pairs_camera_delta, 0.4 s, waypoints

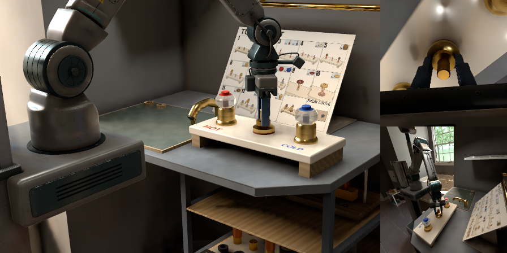R 187 -19 1389, 4 95 30, 6 30 -95, 35. Base. Camera 496, -4 -95 -30

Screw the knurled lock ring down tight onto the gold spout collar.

position x=+1 y=+0 z=-1 rotation rx=+2.0 ry=+48.0 rz=+15.0 grip=-34
